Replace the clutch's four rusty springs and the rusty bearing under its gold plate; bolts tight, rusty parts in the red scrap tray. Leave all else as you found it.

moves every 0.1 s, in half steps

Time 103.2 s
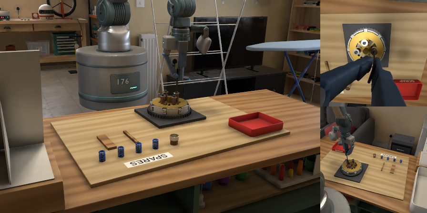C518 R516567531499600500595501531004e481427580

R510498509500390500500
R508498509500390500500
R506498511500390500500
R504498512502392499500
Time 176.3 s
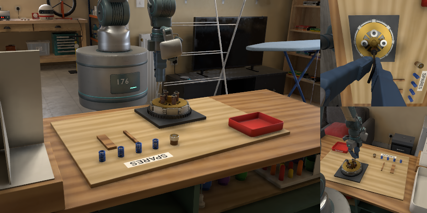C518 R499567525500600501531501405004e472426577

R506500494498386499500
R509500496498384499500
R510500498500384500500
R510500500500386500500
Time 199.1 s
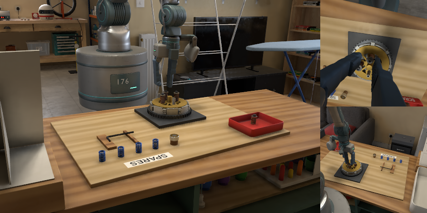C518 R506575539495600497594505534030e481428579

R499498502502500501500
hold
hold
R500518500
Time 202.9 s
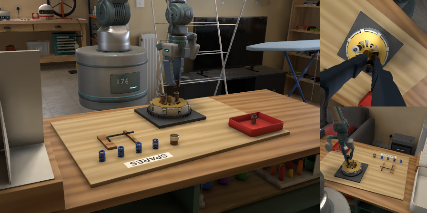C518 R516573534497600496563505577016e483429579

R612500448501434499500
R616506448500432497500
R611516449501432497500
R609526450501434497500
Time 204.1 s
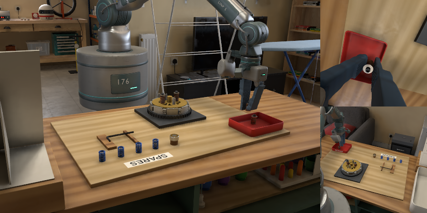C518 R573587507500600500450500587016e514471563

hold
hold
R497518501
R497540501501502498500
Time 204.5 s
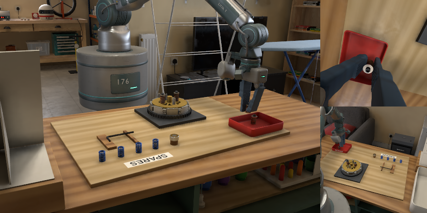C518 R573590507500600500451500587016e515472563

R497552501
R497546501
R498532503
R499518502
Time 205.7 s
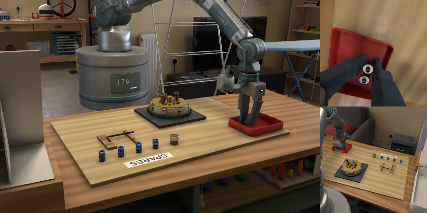C518 R573600507501600500451500587016e516479561

hold
hold
hold
R497498501500500500510
hold
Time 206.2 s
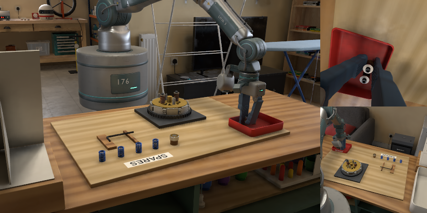C518 R573600507500600500451500587017e516479561

hold
hold
R496496503
R495494504
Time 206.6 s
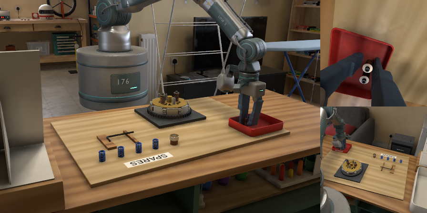C518 R573600507500600500451500587026e516479561

R495494504
hold
hold
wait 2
R496476503
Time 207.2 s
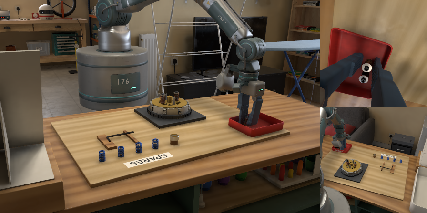C518 R573599507500600500451500587026e516478561

R496452503500500500503
R494438503
R487436507500502500500
R456446521500504500500
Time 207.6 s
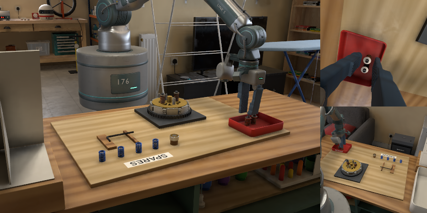C518 R572588508500600500452500588029e514470563

R422456537498506499500
R402462547498508499500
R397464550498508499500
R396466551498508499500
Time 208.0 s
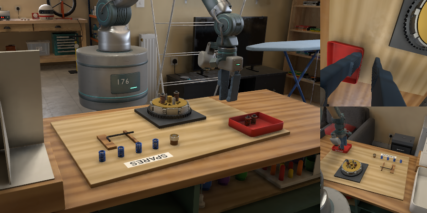C518 R553580517502600498456503590029e503450569

R397466552498508499500
R395470551499508502500
R394476552499506502500
R396488551500506500500
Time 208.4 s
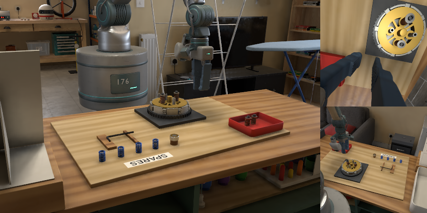C518 R531574528502600496461505592029e490434576

R400500548500508500500
R423506536499506502500
R452504525499504502500
R479502511
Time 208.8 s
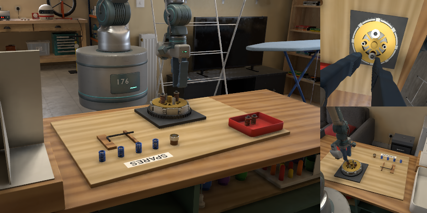C518 R515575537503600495466506594029e483428579

R492500504
hold
hold
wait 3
R499498502
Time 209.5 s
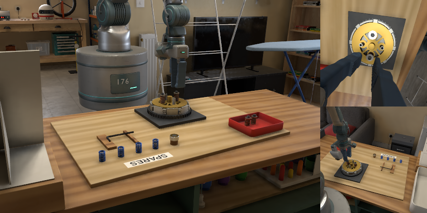C518 R514575537502600495466505594029e483428579

hold
hold
hold
R500518500
R500538500
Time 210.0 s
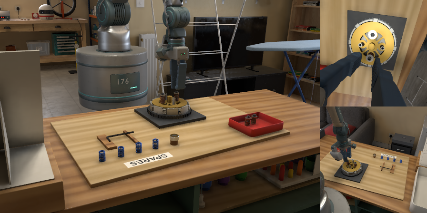C518 R514578537502600495466505594029e483429578

R500546500
R497540501
R498530499
R499518497
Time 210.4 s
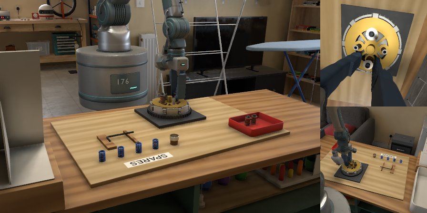C518 R514586536502600495466505594029e488435573

R501506496
R500500500
hold
R497498501500500500470
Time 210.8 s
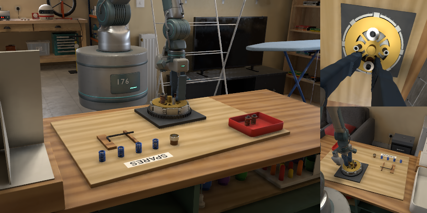C518 R514587536502600495466505594029e488436572

hold
hold
hold
hold
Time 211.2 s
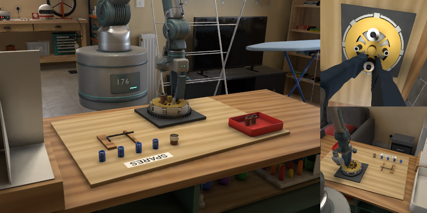C518 R514587536502600495466505594016e488436572

hold
hold
hold
R499494504
R499492504500498500500
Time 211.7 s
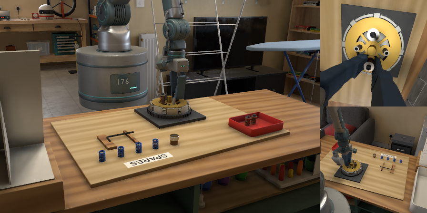C518 R514587536502600495466505594016e488436572

R497492503500486500500
R497492503500474500500
R497492503500468500500
R496492503500468500500
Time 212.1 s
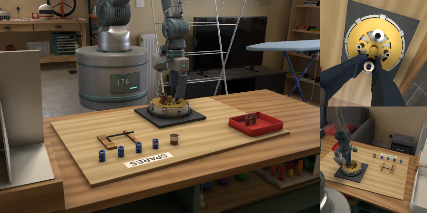C518 R514586536503600496451505587016e487435572

R496492503500472500500
R496492502500480500500
R496494502500490500500
R498496503
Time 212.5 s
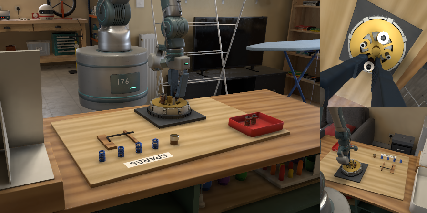C518 R514585536504600496439505579016e486435572

R498498503500498500500
hold
hold
R498474503
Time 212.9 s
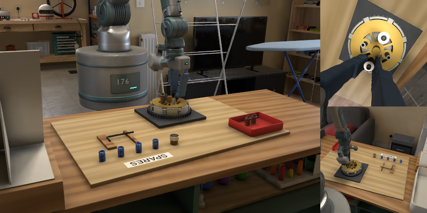C518 R514585536504600496438505579016e486435573

R500452503
R517442498500502500500
R541450489
R580470478502504501500
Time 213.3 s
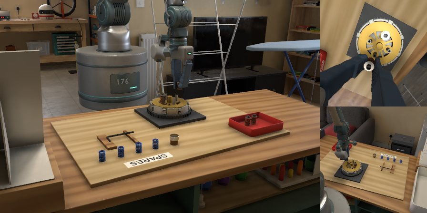C518 R518575535503600496439505579016e484430578

R609490470502506501500
R620508470502508501500
R618518470500508500500
R618524471501506498500
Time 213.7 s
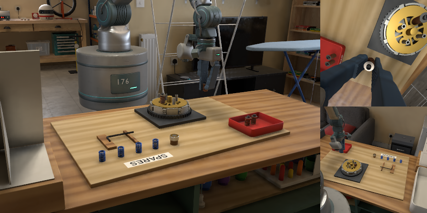C518 R543576528501600498443502582016e497440575

R618526469501506498500
R618526468501508498500
R619526468501508498500
R616526469501506498500
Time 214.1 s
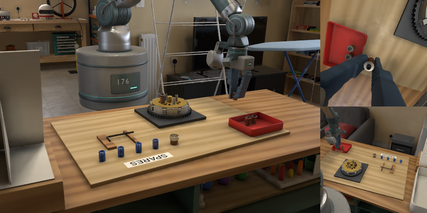C518 R569582521500600500448500585016e512458571

R609524471499506497500
R583518478499506497500
R553512485
R523504492
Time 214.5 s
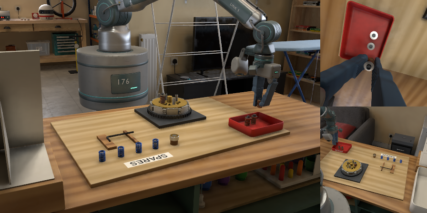C518 R588586516500600500451499587016e521477568

hold
R497496501
hold
R497502501
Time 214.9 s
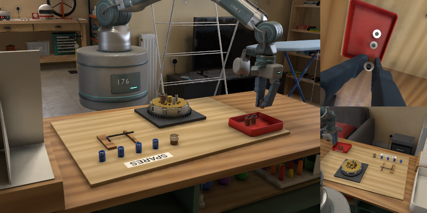C518 R589587516500600500451500587016e522477568

R496520500
R496538500
R496548500
R497544501
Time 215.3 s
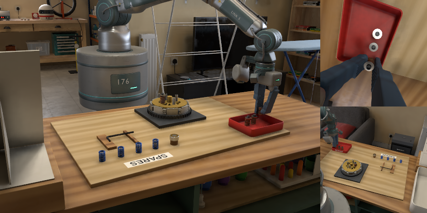C518 R589594516500600500451500587016e523482567

R497534501
R497520501500498500500
hold
hold
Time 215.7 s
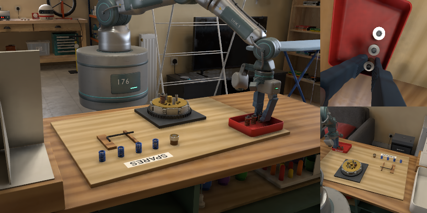C518 R589600515500600500450500587016e524486567

hold
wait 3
R495496501
hold
hold
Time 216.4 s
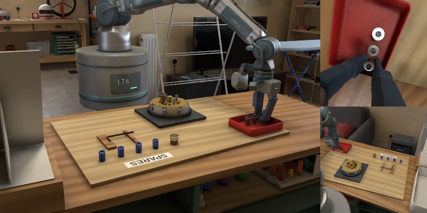C518 R588600516500600500450500587016e524486567

hold
R497496501500500500511
hold
hold
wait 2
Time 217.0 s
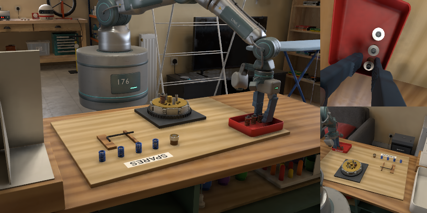C518 R588600515500600500450500587027e524486566

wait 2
R497496505
hold
R495496504
hold
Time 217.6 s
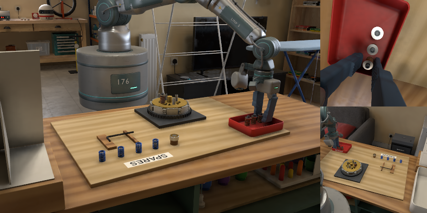C518 R588600516500600500450500587027e524485567

R497496501
hold
R497484501
R497460501
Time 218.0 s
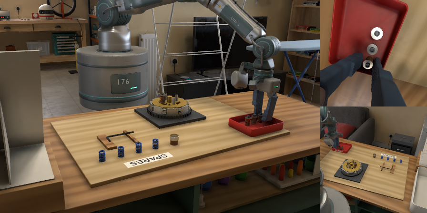C518 R588598516500600500450500587027e523485567

R492440502498500499503
R482432503500502500503
R455440506500502500503
R415456512500504500500
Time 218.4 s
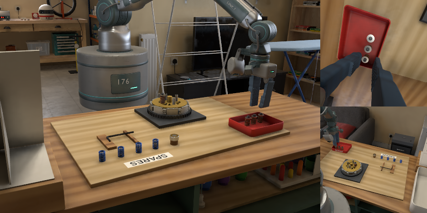C518 R582585517500600499451501587030e519472569

R385466518498506499500
R373466519498508499500
R373468519500506500500
R372468518500506500500
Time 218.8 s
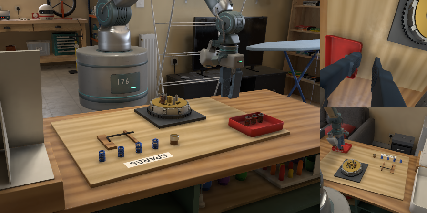C518 R555579521502600498456503590030e506450571

R370470518499508502500
R372470518497508501500
R373478519499506502500
R372488518499506502500
